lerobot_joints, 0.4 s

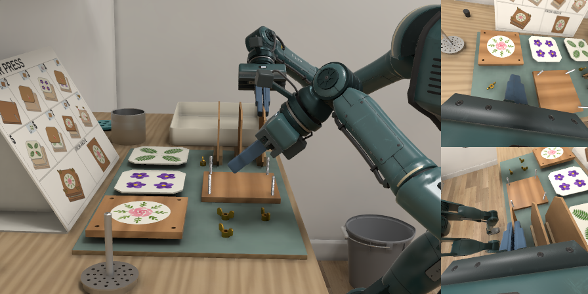R joints 37 48 -20 107 -78 92 -48, 430 -184 134, 0 74 -67, 100 0 -1, 3. L joints 39 44 -37 128 -145 84 40, 498 169 115, 71 -19 -67, -26 -97 0, 0. Torso joints 310. Base. Camera 530 1041 392, 0 -96 -27, -100 0 2
{"right_j1.pos": 37.5, "right_j2.pos": 47.9, "right_j3.pos": -19.7, "right_j4.pos": 106.8, "right_j5.pos": -77.9, "right_j6.pos": 91.5, "right_j7.pos": -47.7, "right_grip.pos": 3, "left_j1.pos": 39.0, "left_j2.pos": 43.6, "left_j3.pos": -36.9, "left_j4.pos": 128.4, "left_j5.pos": -145.2, "left_j6.pos": 84.0, "left_j7.pos": 40.0, "left_grip.pos": 0, "t1.pos": 310.5, "forward.pos": 0.0, "left.pos": 0.0, "turn_left.pos": 0.0}

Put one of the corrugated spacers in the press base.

{"right_j1.pos": 45.8, "right_j2.pos": 47.2, "right_j3.pos": -19.6, "right_j4.pos": 107.9, "right_j5.pos": -75.3, "right_j6.pos": 94.3, "right_j7.pos": -41.6, "right_grip.pos": 0, "left_j1.pos": 39.0, "left_j2.pos": 43.6, "left_j3.pos": -36.9, "left_j4.pos": 128.4, "left_j5.pos": -145.2, "left_j6.pos": 84.0, "left_j7.pos": 40.0, "left_grip.pos": 0, "t1.pos": 310.5, "forward.pos": -0.1, "left.pos": 0.0, "turn_left.pos": 0.0}
